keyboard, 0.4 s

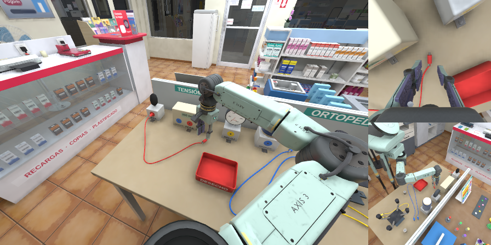R 98 448 451, 1 100 1, 64 0 -77, 36. Base. Camera 518, 0 64 76, 100 0 0

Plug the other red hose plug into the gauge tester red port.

> d1 f4
